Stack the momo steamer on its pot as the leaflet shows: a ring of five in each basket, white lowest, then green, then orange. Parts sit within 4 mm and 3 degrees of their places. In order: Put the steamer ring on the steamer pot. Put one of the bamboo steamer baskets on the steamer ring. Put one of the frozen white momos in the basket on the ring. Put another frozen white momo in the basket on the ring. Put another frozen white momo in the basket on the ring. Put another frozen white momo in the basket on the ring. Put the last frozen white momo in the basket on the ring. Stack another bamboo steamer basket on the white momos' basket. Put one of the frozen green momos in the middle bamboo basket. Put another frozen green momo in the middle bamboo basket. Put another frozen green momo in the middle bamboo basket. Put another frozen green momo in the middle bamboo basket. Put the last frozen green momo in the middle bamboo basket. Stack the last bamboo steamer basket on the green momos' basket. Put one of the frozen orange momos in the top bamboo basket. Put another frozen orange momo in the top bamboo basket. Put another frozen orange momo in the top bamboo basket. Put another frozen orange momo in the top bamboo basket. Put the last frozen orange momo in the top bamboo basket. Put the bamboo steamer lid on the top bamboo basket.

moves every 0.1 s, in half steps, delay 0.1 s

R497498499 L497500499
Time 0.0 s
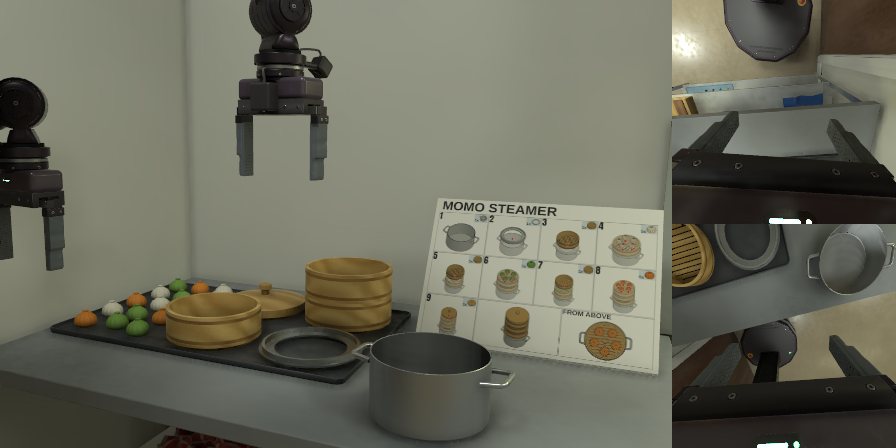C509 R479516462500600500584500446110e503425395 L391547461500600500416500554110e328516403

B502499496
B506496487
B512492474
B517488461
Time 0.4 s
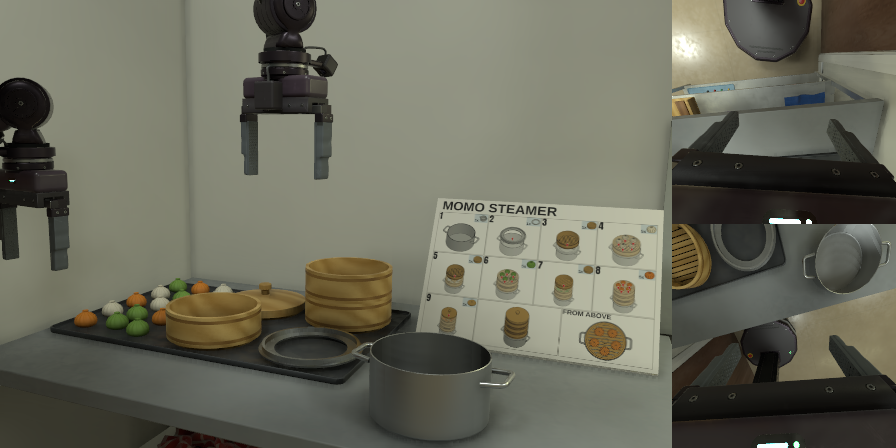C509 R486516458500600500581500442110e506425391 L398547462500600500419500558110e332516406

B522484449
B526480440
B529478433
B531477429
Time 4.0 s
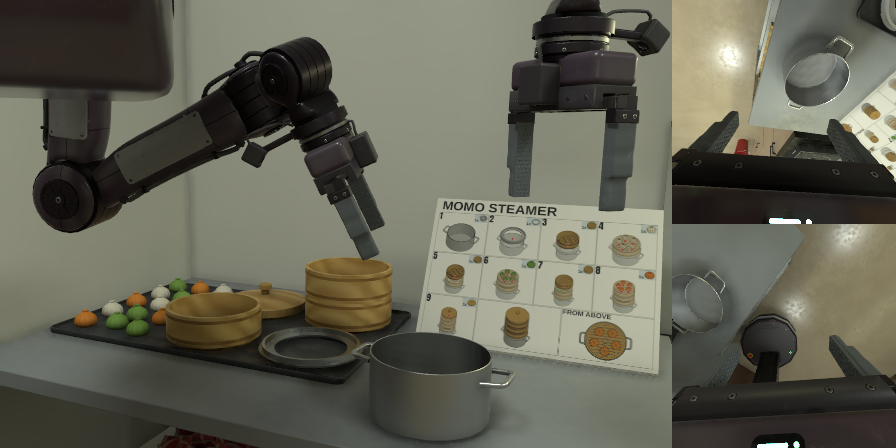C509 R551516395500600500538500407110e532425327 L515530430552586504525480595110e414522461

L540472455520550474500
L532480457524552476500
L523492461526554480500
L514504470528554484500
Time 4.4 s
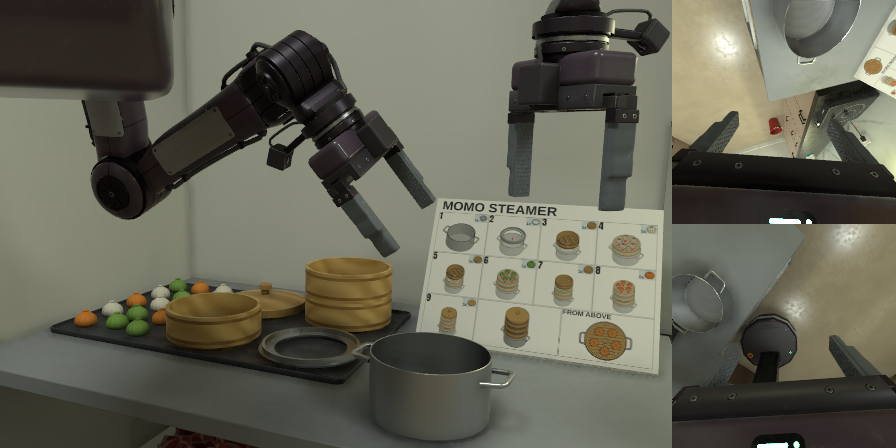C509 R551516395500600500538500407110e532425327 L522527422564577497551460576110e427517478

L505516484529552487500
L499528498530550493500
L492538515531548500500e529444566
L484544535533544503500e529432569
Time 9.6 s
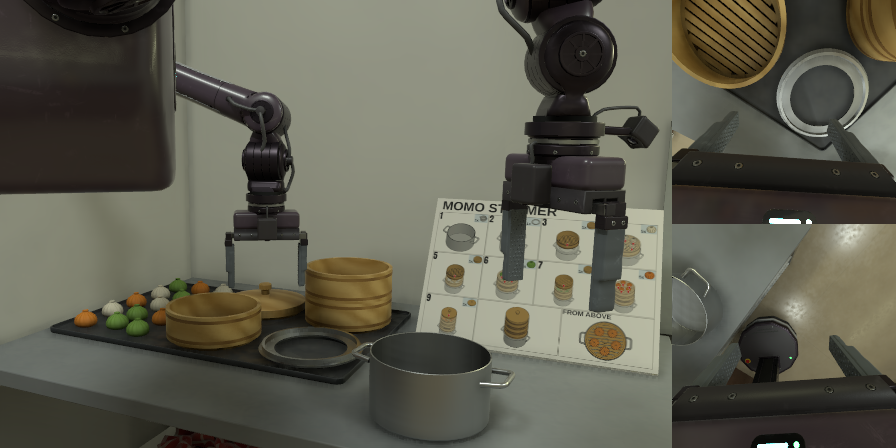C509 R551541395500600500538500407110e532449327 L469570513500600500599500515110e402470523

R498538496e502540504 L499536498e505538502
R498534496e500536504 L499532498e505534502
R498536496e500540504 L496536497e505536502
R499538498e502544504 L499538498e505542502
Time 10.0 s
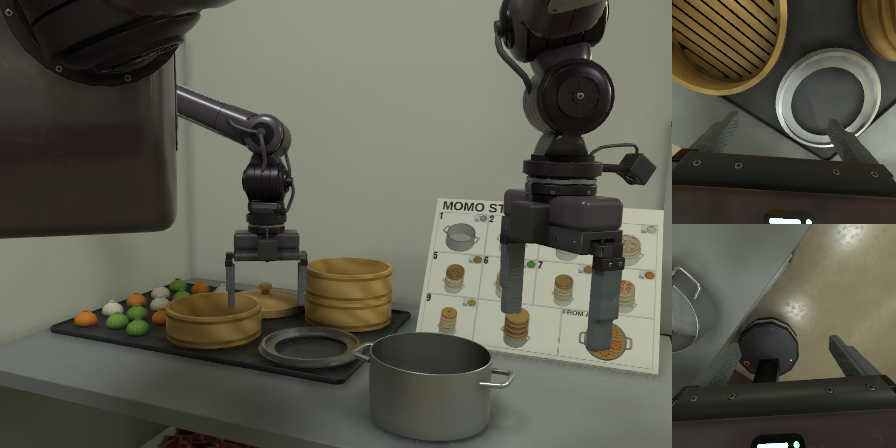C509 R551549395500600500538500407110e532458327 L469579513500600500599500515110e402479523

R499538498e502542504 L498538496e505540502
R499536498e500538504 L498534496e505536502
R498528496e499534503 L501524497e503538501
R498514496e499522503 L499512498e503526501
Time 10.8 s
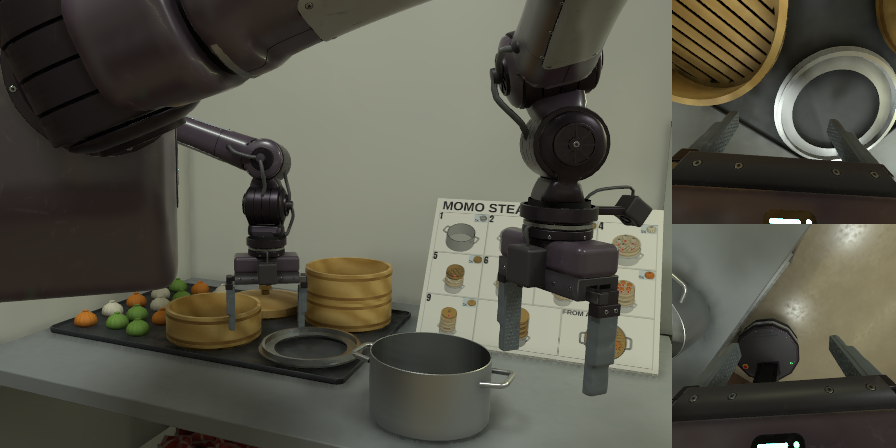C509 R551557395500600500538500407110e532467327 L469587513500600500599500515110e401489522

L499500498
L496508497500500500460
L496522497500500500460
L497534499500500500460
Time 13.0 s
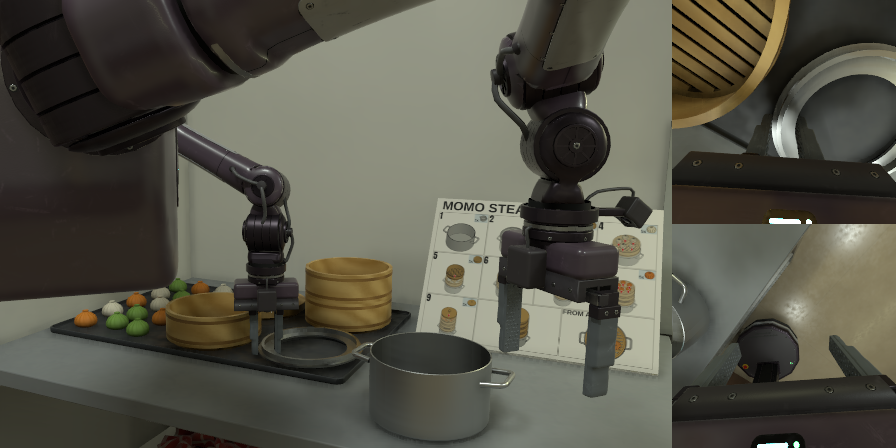C509 R551558395500600500538500407110e532467327 L468597513499600500599501515028e405491523

L517432480501502497500
L524414468
L532412457500504500500
L539418449500506500500
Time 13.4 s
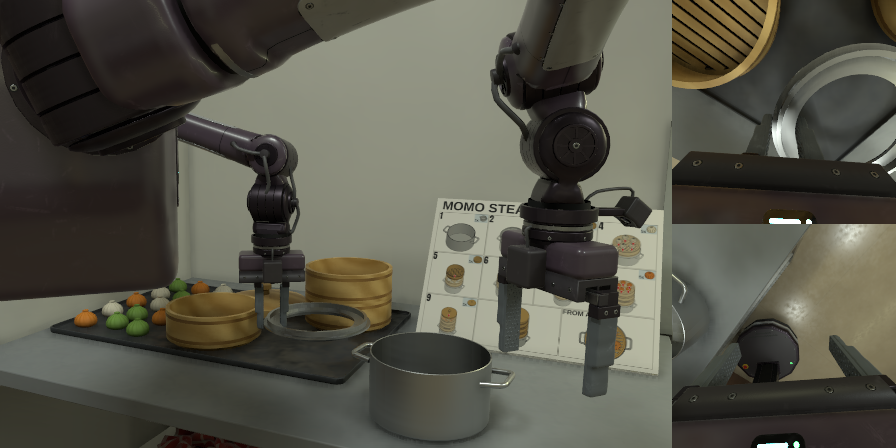C509 R551557395500600500538500407110e532467326 L474578506499600500599501513028e406489523

L548426440499506498500
L553436432499504498500e573462505
L555450427499504498500e589442497
L560460424501506497500e597432488
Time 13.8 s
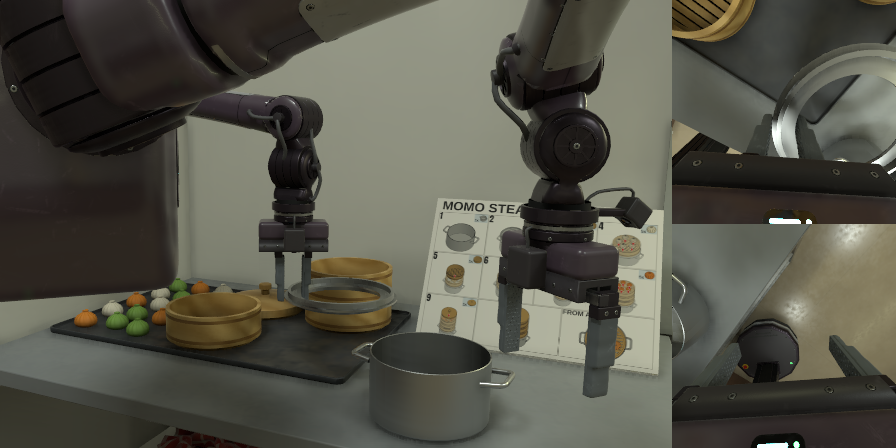C509 R551558395500600500538500407110e532467327 L484567493499600500600501510028e421480524

L561474421499506498500e604440478
L562486419499504498500
L562494419499504498500
L563496418499506498500
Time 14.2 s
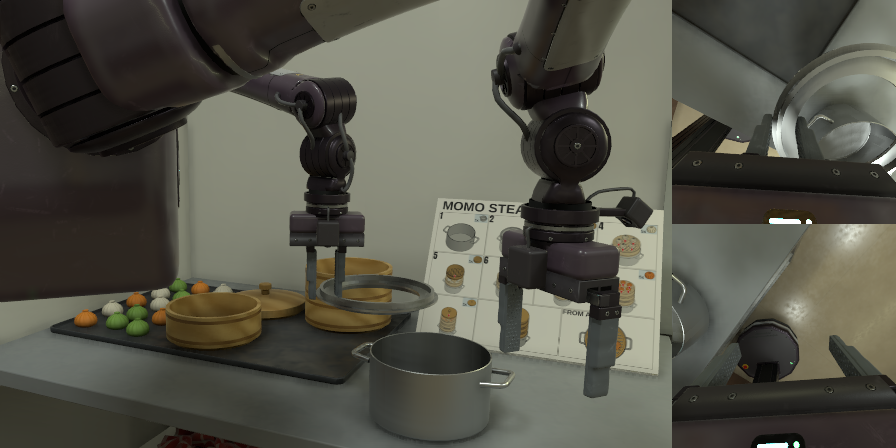C509 R551558395500600500538500407110e532467327 L498563475499600500600501506028e444471518

L561498421501506497500
L556498426e582492453
L544500441498502496500e560494460
L529502460
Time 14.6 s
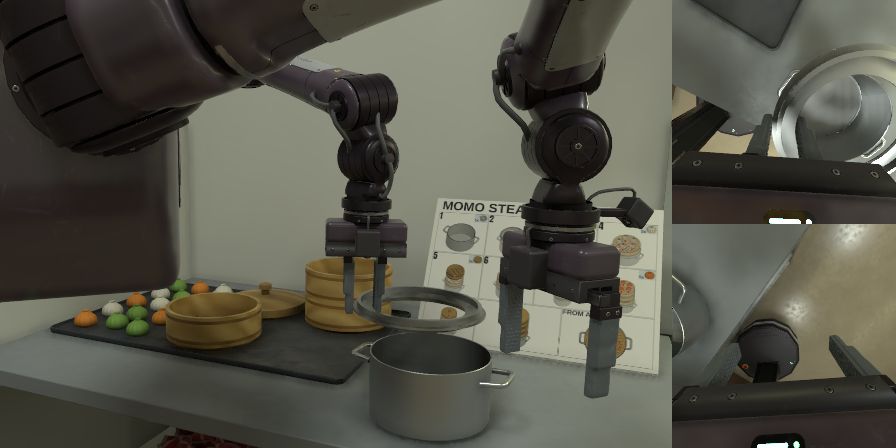C509 R551558395500600500538500407110e532467326 L511564460499600500600501503028e462469508

L512502480
hold
hold
hold
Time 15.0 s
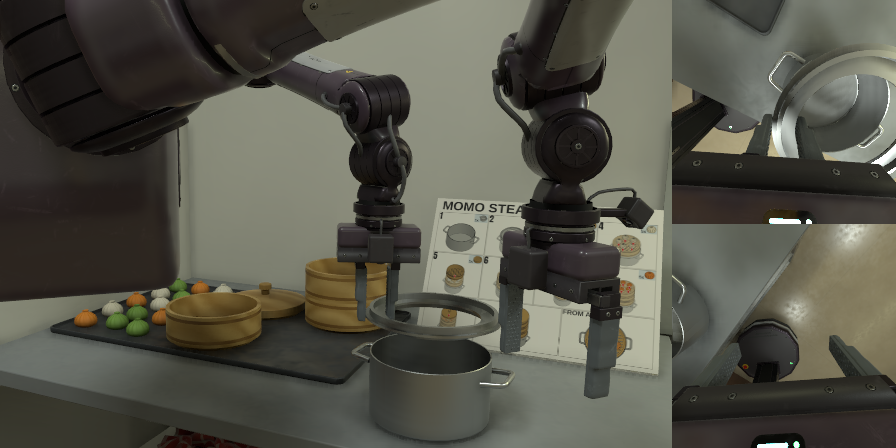C509 R551558395500600500538500407110e532467326 L513565457499600500600501503028e465469507

L498496501501500497500
hold
L500506500
R497498499 L499522498
L499534498
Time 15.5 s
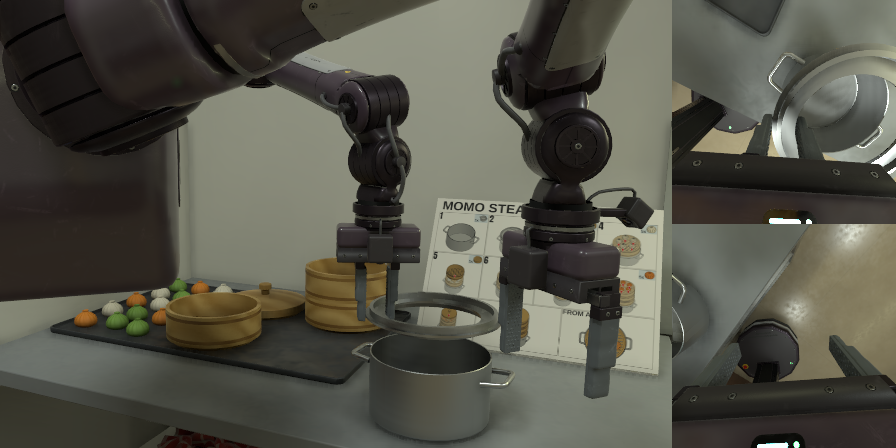C509 R551558395500600500538500407110e532467326 L513567457500600500600500503028e465471507

L497542499
L497538499
L498528501
L499518498
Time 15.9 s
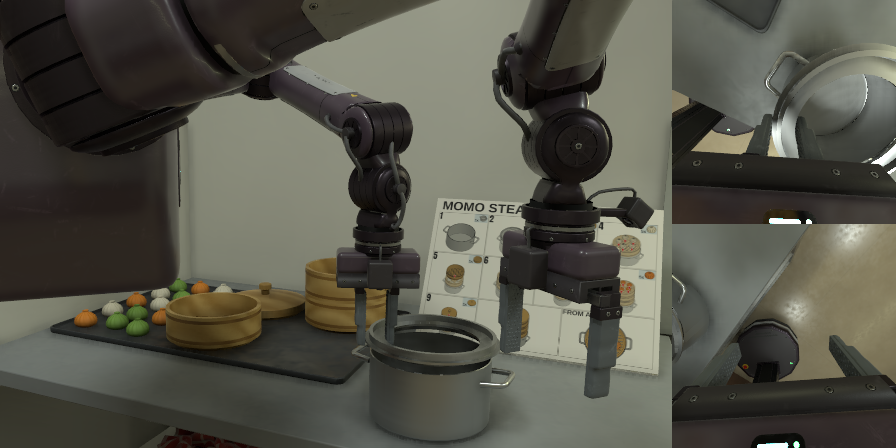C509 R551558395499600500538500407110e532467326 L513575457499600500600501503028e467475506

L499512498
L497506499
hold
hold
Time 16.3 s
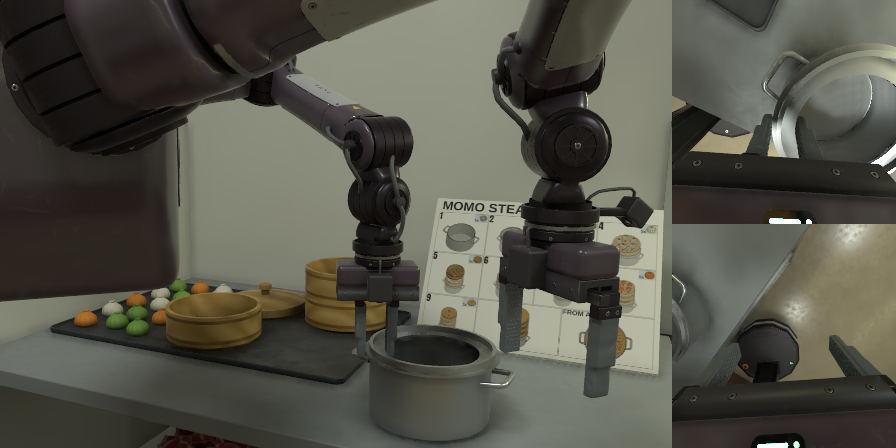C509 R551558395500600500538500407110e532467326 L513578457500600500600500503028e468476506

hold
L499500498500500500512
hold
hold
hold
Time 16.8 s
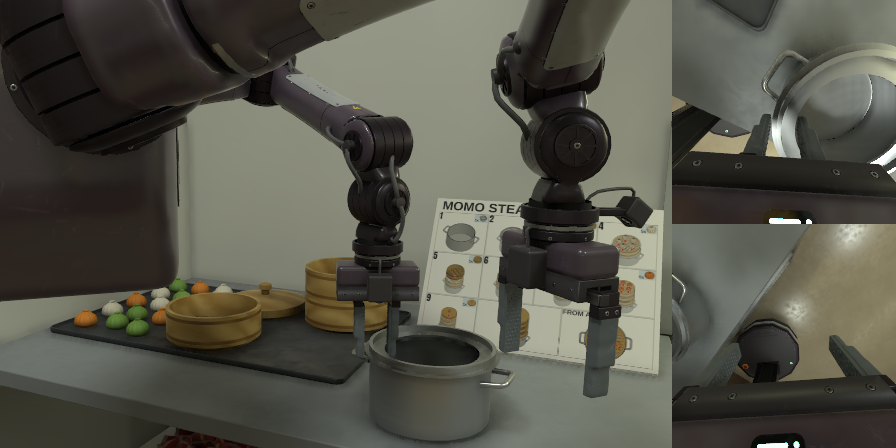C509 R551558395500600500538500407110e532467326 L513578457500600500600500503040e468477506

L498496501
L496478502
L495458503e491474500
L484454508500498500500
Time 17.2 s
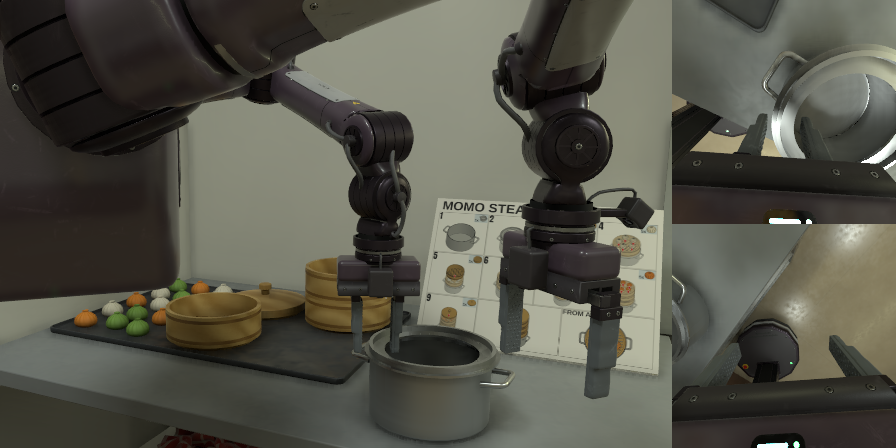C509 R551558395499600500538500407110e532467326 L513573457500600500600500503040e467474507

L469460518500496500488
L447478536500490500500
L428496553500482500500
L419510557500478500500
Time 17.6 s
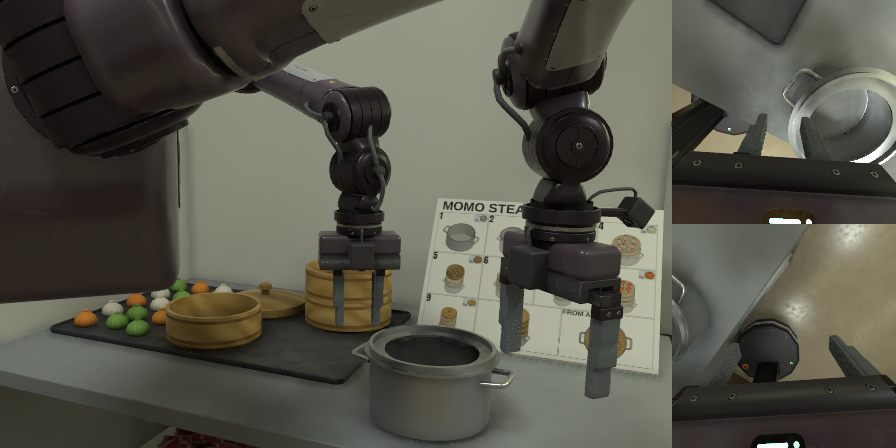C509 R551558395499600500538501407110e532467326 L502568465500600500599500511029e454472514

L419518557500476500500
L419524557501476502500e414518533
L420526555501476502500
L420522555500476500500
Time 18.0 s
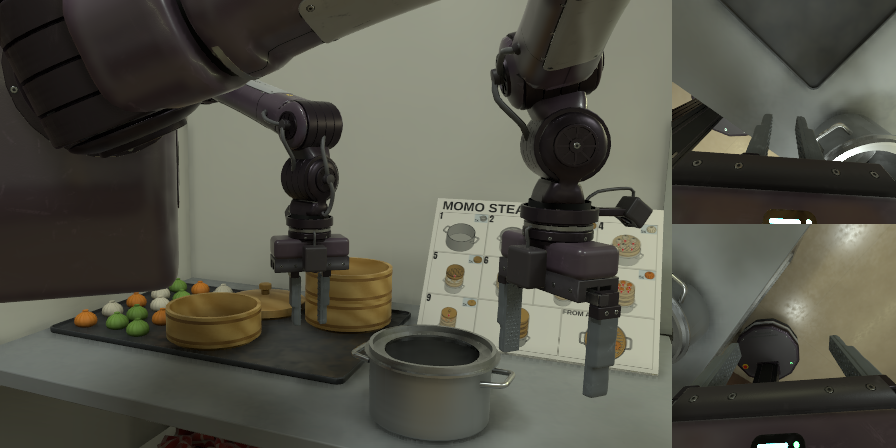C509 R551558395499600500538500407110e532467326 L485573478500600500596500530028e433477523

L419518557500476500500
L417514558500476500500
L417508558500478500500
L417504556501478502500
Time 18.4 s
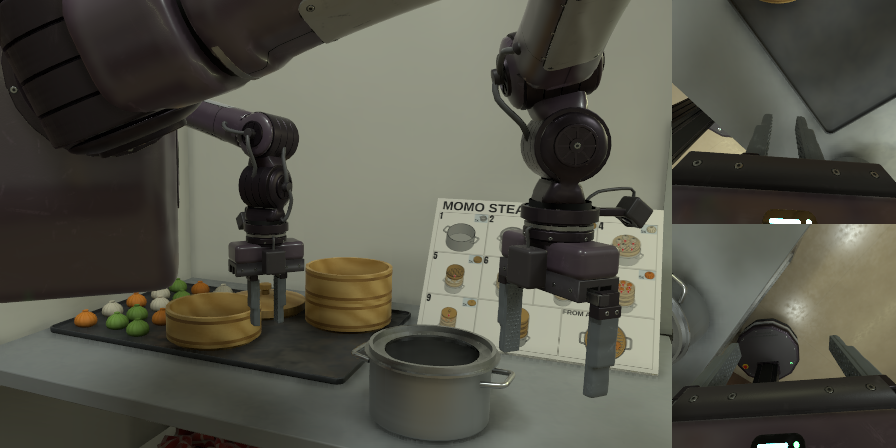C509 R551557395500600500538500407110e532467326 L467577491501600499589500546028e404487523

L418502555501476502500e383542461
L418500555501476502500e390524453
L417500556503476501500e400500446
L417500556503476501500e413484444
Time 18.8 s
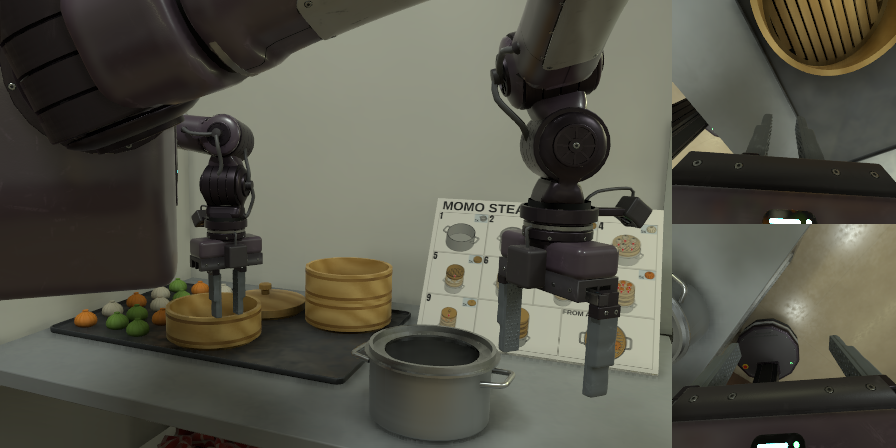C509 R551558395499600500538500407110e532467327 L448577504500600499579500562028e378493512

L419498557500476500500e430470446
Re501500502 L421498556500478500500e445460450
L427498551503482501500e460452458
L441498539503490501500e476454470
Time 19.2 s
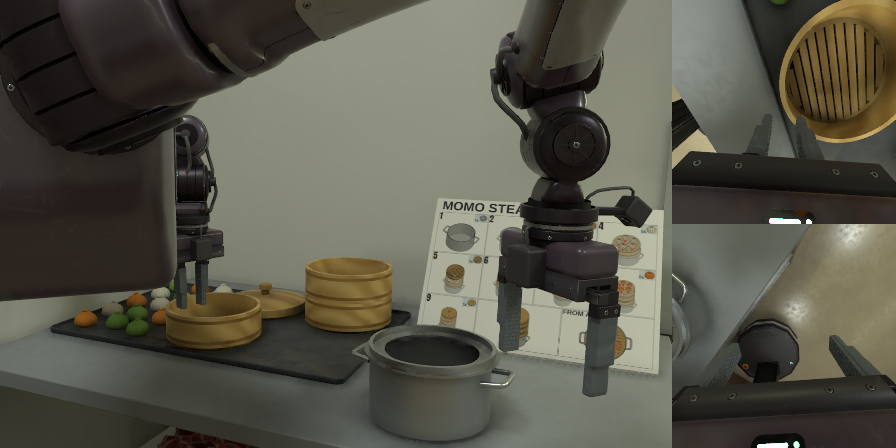C509 R551558395500600500538500407110e532467327 L431577517500600500568500574028e364485500

L460498527e489464483
L480498515e500482496
L494498501500500500500
hold
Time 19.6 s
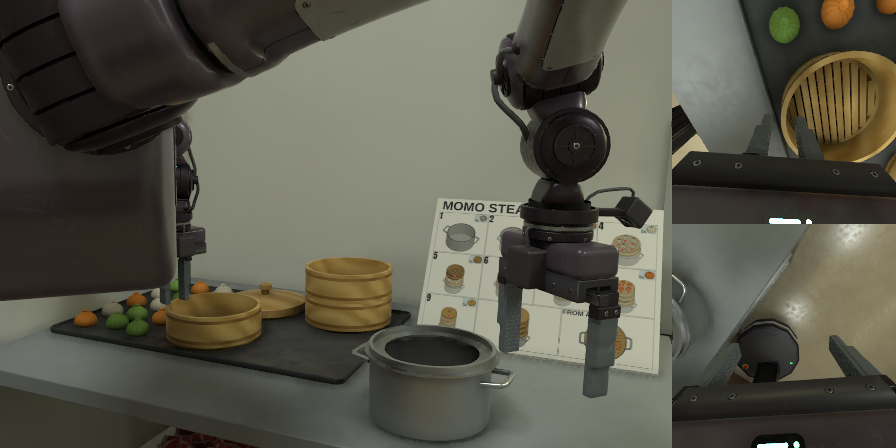C509 R551558395500600500538500407110e532467327 L426577521500600500567500575028e362480497

hold
L500518496
L502540495
L501550497
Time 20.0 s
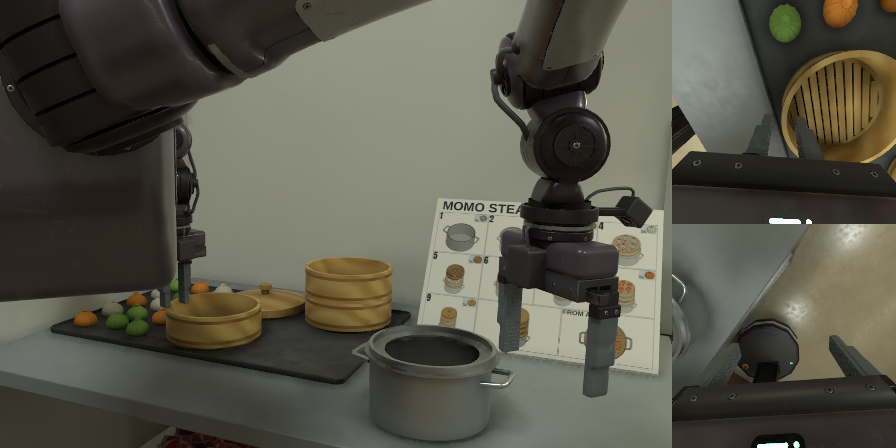C509 R551557395500600500538500407110e532467327 L426582520500600500567500575028e363480499

L501550497
L499538498
L498524496
L498510496
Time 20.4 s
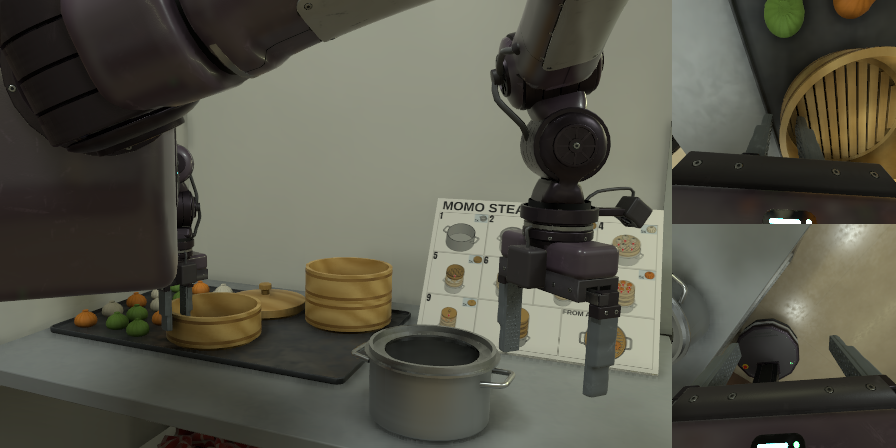C509 R551558395500600500538500407110e532467327 L426591521500600500567500575028e367481502

hold
hold
L499498498500500500472
hold
hold
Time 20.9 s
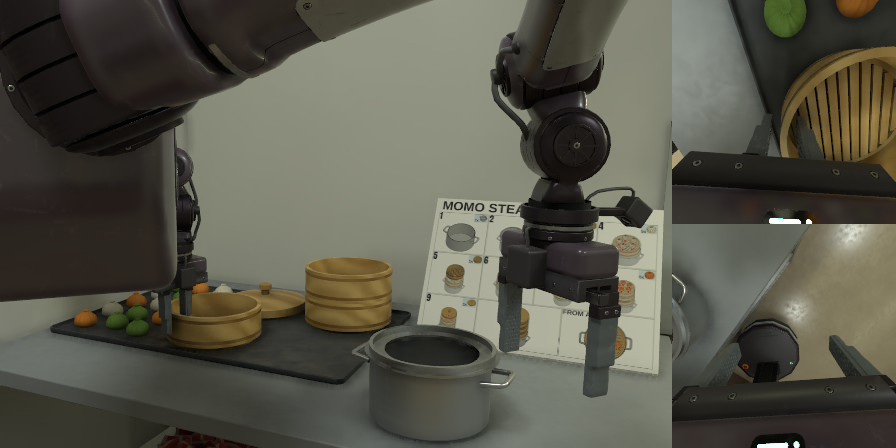C509 R551557395500600500538500407110e532467327 L426591521500600500567500575028e367481502

hold
L498498496
hold
hold
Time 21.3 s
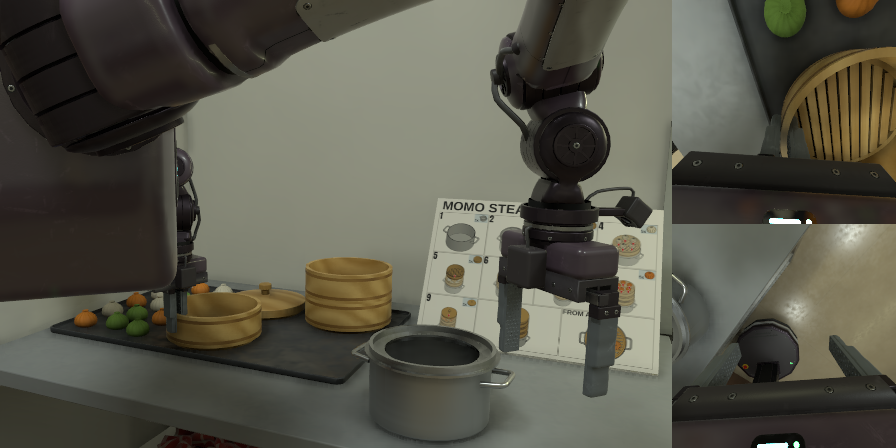C509 R551557395500600500538500407110e532467327 L426591520500600500566500575007e367481502

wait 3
L507480492
L518462482
L542462463e511510512
L564474445e530524532
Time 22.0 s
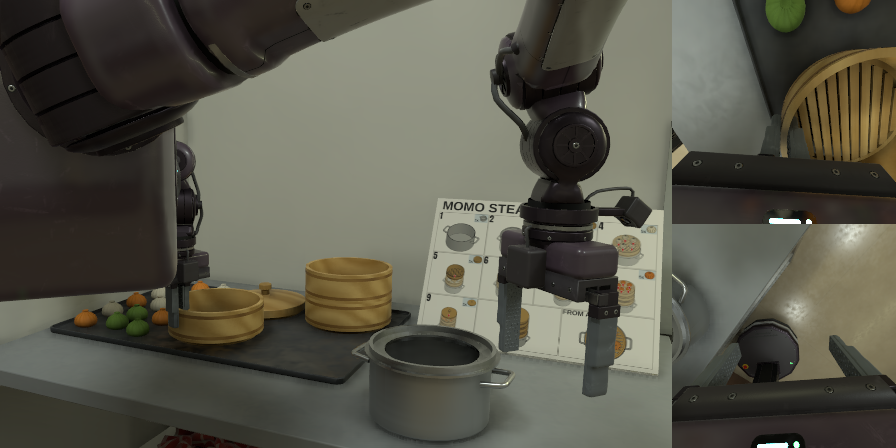C509 R551557395500600500538500407110e532467327 L431585516500600500566500575007e367481503

L579484435500502500500
L582492431500504500500
L582490428
L582480431501504497500
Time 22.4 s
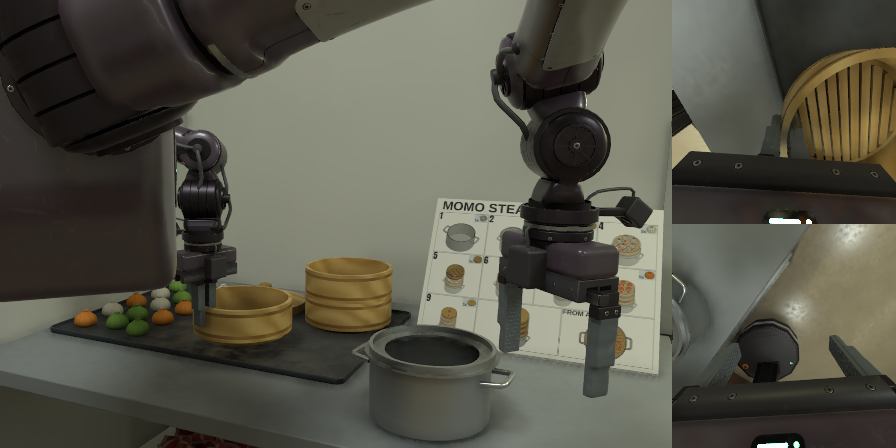C509 R551558395500600500538500407110e532467327 L447583503499600500567501574007e382487515

L580466432
L574458439500502500500
L558458455500502500500
Re502502504 L542460467499502498500e565492516
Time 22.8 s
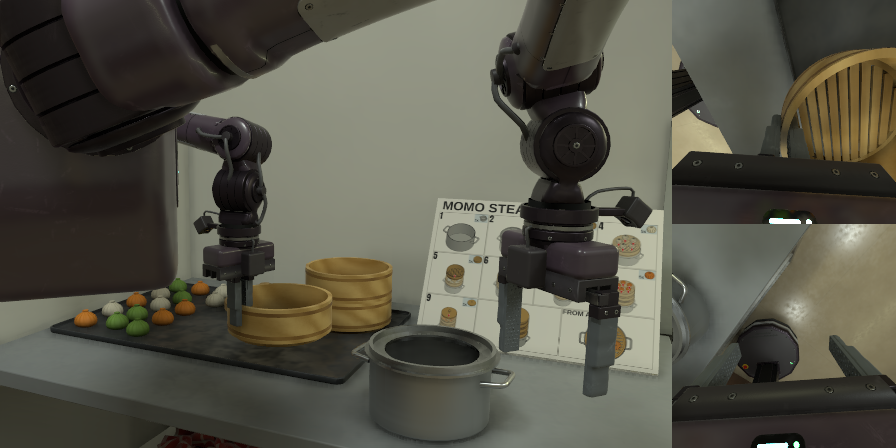C509 R551557395500600500538500407110e532467327 L464576490500600500569500572007e402491523

Re502502504 L534462474499502498500e556474512
Re502504504 L534460474e561464509
L542448463502502499500e578454503
Re500496504 L555440449502504499500e594438499
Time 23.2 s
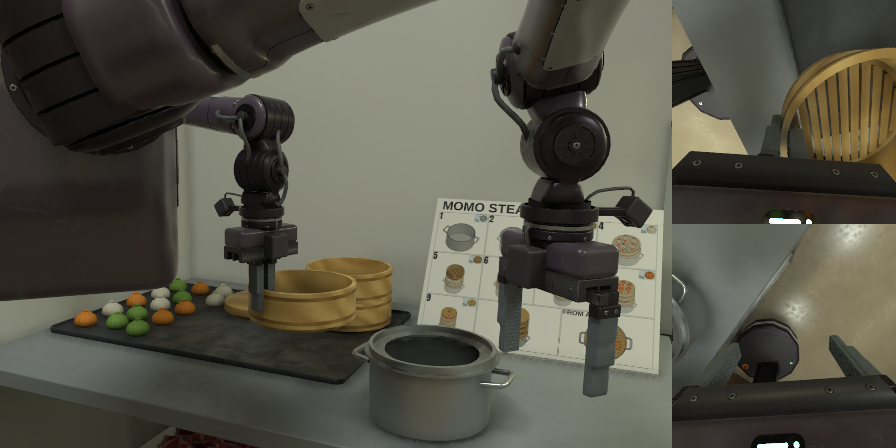C509 R551558395500600500538500407110e532468326 L473566483500600500570500571007e416484524

L567452438500504500500e610424486
L574470430e620416470
L576484429499502498500e615430457
L580492428501504497500e614456450
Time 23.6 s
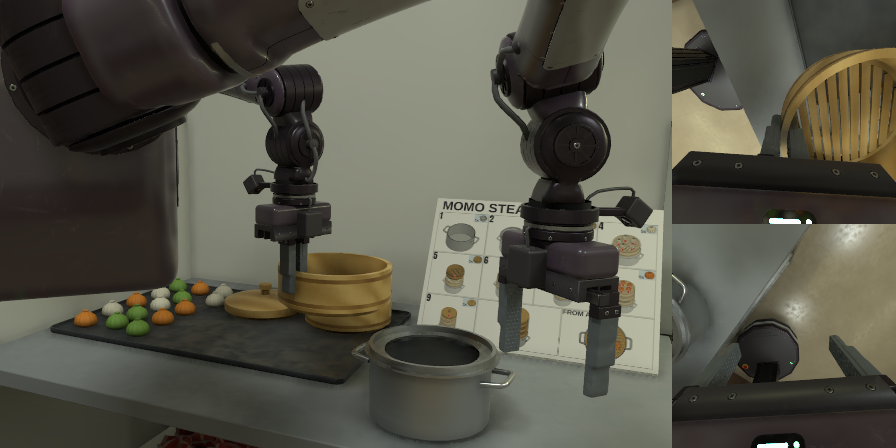C509 R551558395500600500538500407110e532467327 L487559470499600500571501570007e441467518

L579496426501504497500e609480446
L578498424499504498500e600490442
L577498427e590496438
L573498431499502498500e580500436
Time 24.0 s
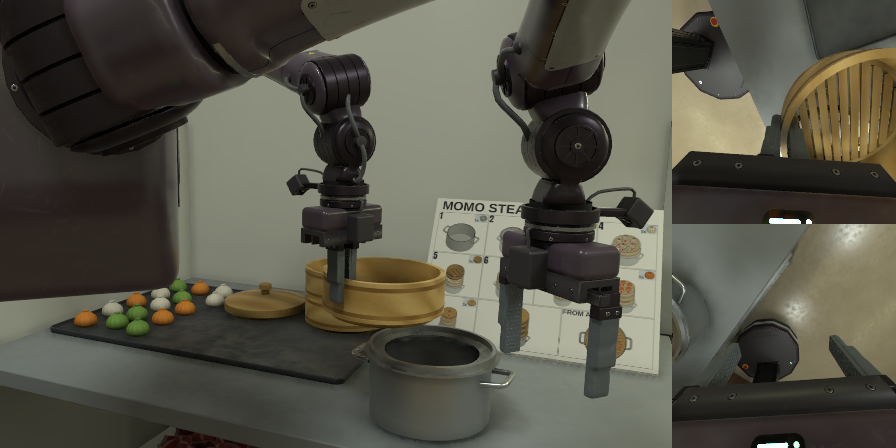C509 R551558395500600500538500407110e532467327 L505558454499600500573500568007e463463505

L558502446
L538504465
L517502485
hold
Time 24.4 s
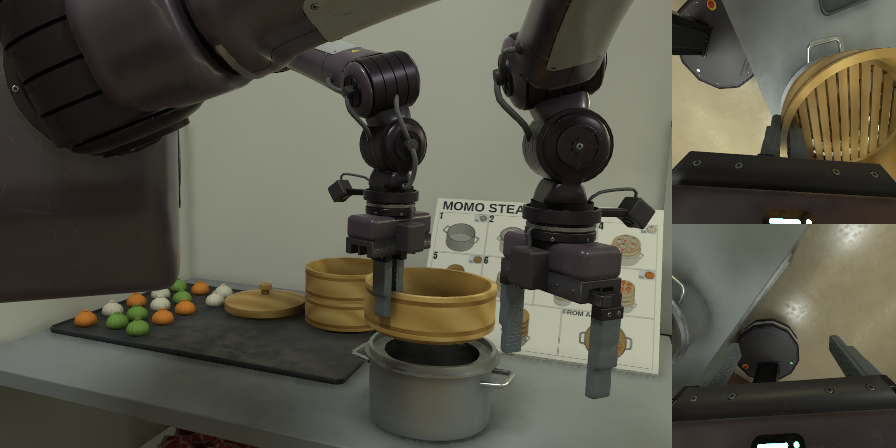C509 R551558394499600500538501407110e532467326 L517559443499600500574500568007e473464497

L496498502
hold
hold
hold
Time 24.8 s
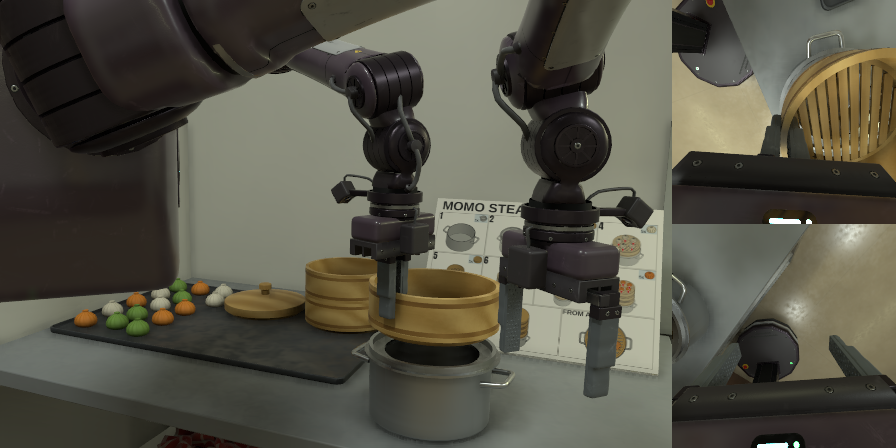C509 R551558395500600500538500407110e532467326 L517559443500600500574500568007e473464497

L496498502
L497500504
hold
L496498502
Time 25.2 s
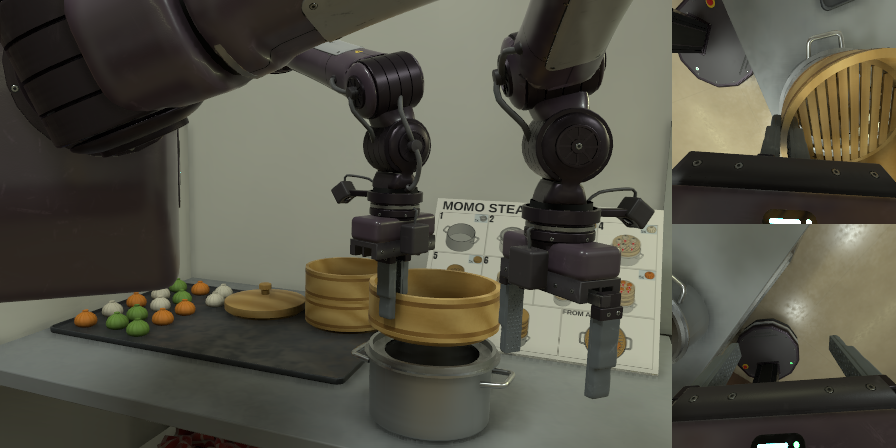C509 R551558395499600500538500407110e532467326 L517559444500600500574500568007e473464497

hold
hold
L497514499
L496530497
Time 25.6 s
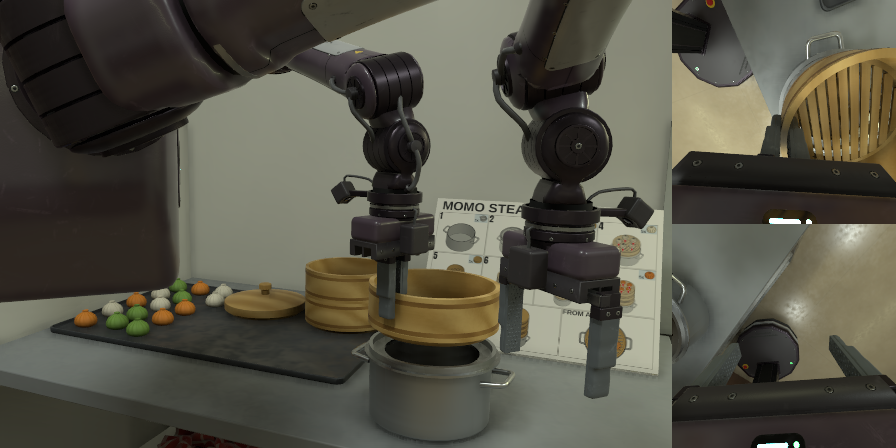C509 R551558395500600500538500407110e532467326 L517561444500600500574500568007e473465497

L497532499
L499524498
L497518499
L498512501
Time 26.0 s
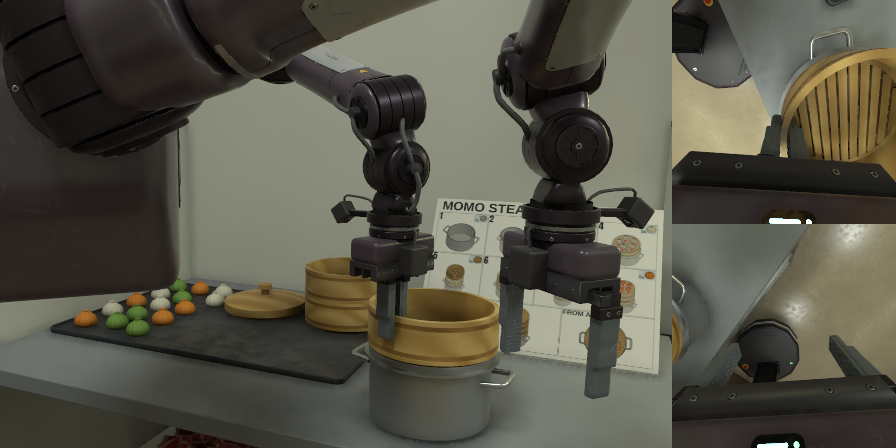C509 R551558395499600500538500407110e532467326 L517567443500600500574500568007e475469497

L496506500
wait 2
L496504500
L494502501
L494504501
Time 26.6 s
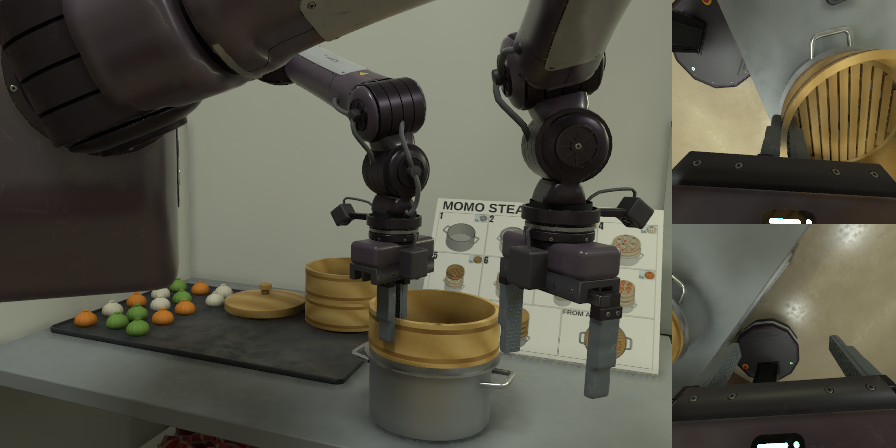C509 R551558395499600500538500407110e532467326 L517567443500600500574500568007e475469497

hold
L494506501
hold
hold
L494506501500500500515
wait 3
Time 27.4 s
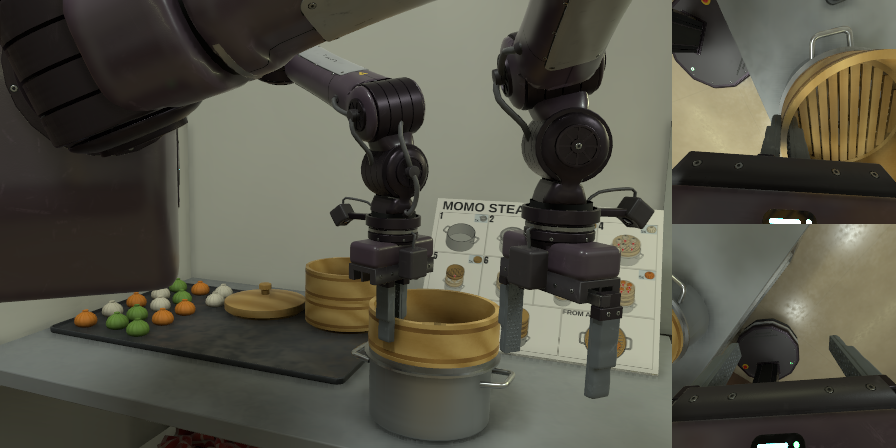C509 R551558395500600500538500407110e532467326 L516567443500600500574500568020e475469497

hold
hold
L498486501
L498462501e492474497
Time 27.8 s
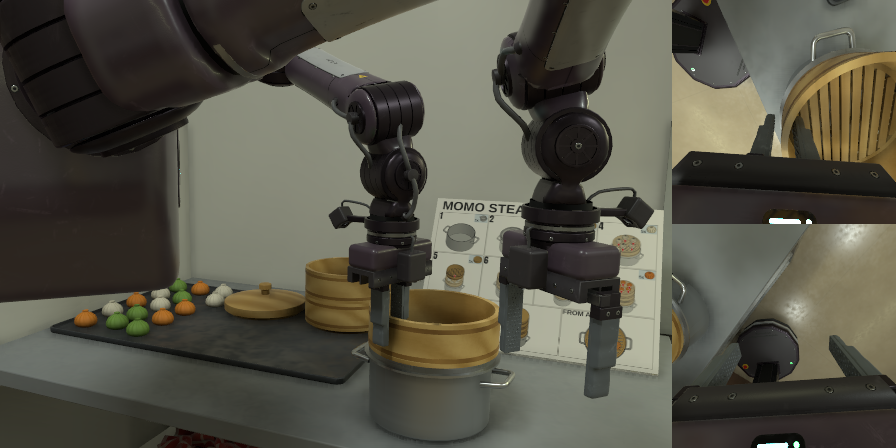C509 R551558395500600500538500407110e532467326 L516567443500600500574500568022e474469497

L494446505
L489442513
L477452534500500500529e462468522
L460472563e442476541
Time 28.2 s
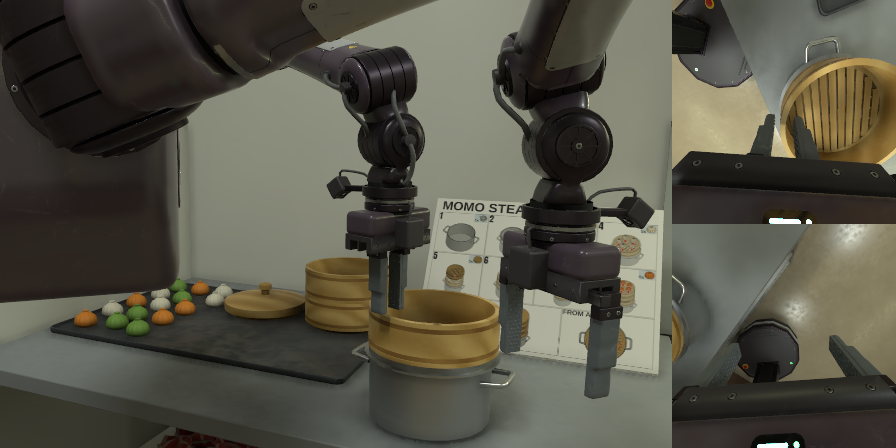C509 R551558394499600500538501407110e532467326 L514555447501600500574499568022e468461500

L448490583e427496555
L442502593e420510559
L442512593501498502500e420518555
L444520592e419524548
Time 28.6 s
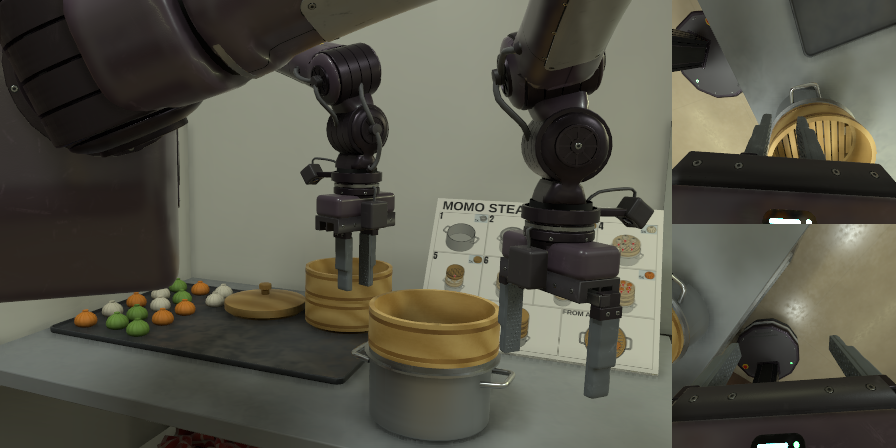C509 R551557395500600500538500407110e532467326 L503555467500600500573500568045e450462513

L445526589500498500500e415532544
L447532586e419534535
L447540586e423534526
L448544583501498502500
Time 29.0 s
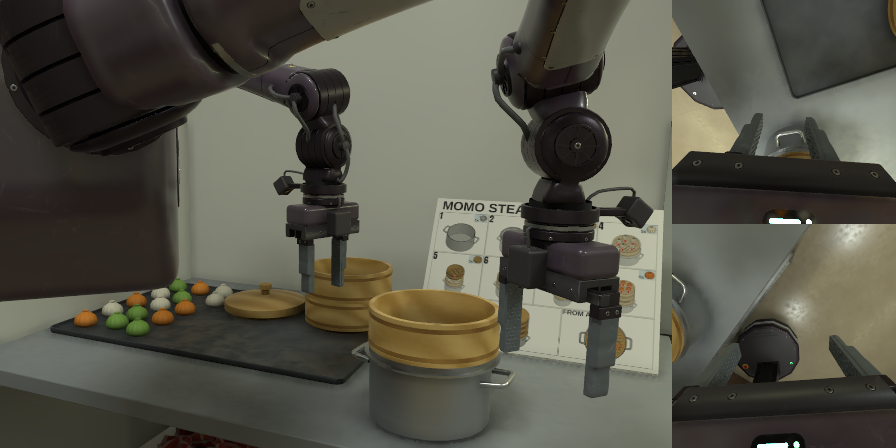C509 R551558395500600500538500407110e532467326 L491563487500600499573500569051e430469521

L450546582
L450546582502498499500
L450546582
L450546582e433554501
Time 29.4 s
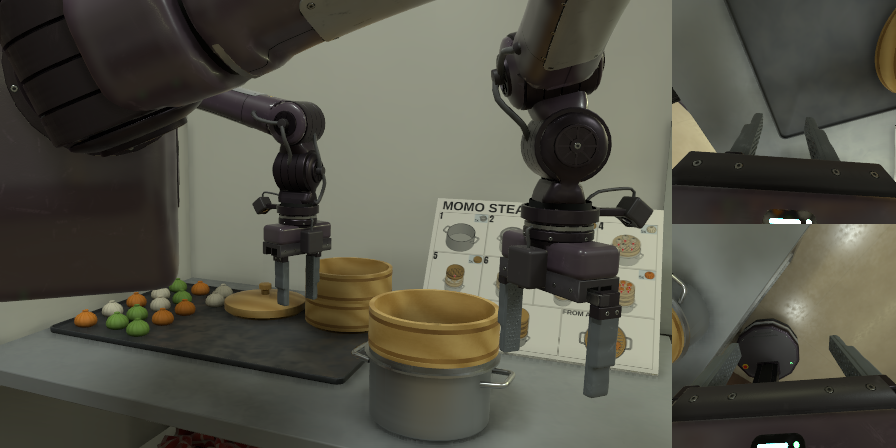C509 R551557395500600500538500407110e532467326 L480574505500600499572500570051e413480524

L447542581e439550495
L445538585501498502500e447534493
L448530587
L446524588502498499500
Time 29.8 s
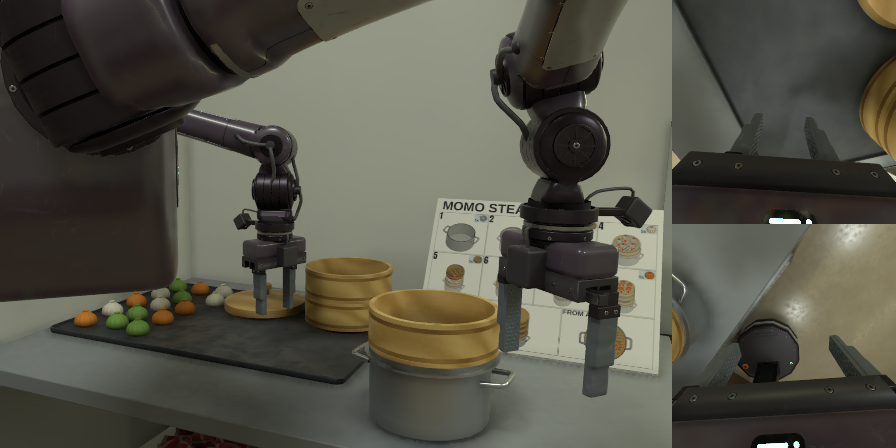C509 R551558395500600500538500407110e532467326 L467583527500600499571501570051e399489522

L445516589502498499500
L445508589
L445502589
L445500589501498502500
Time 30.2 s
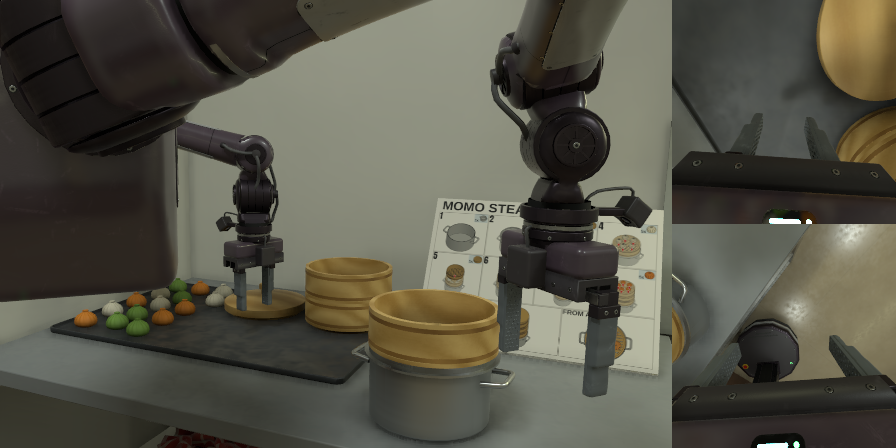C509 R551557395500600500538500407110e532467326 L456585545500600499571500571051e392492519

L446498591
L445498589502498499500
L445498589
L443498590
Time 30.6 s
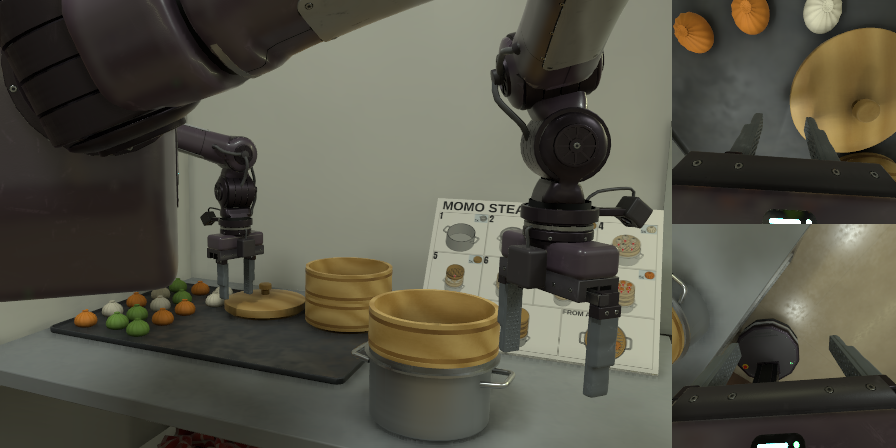C509 R551557395500600500538500407110e532467326 L443586569500600499569500572051e392492520

L446498591
L448498587501498502500
L454502573
L467508553
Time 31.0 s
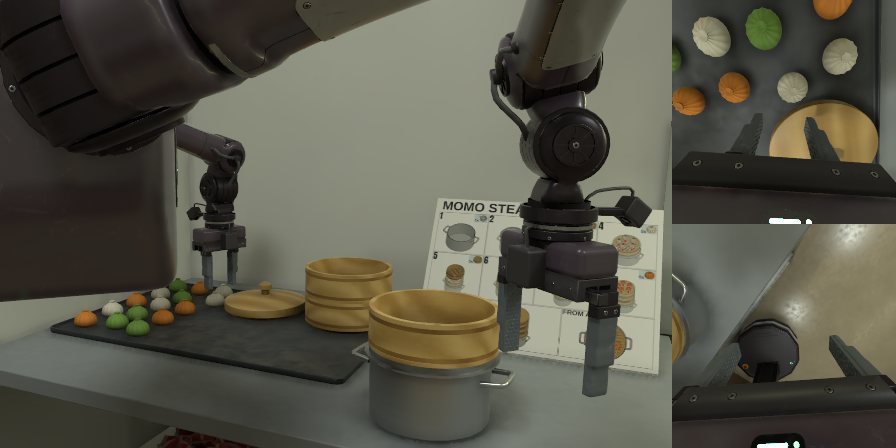C509 R551557395500600500538500407110e532467326 L433586586500600499569501572051e403490523

L480508531
L491502509
L497498499502500499500
hold
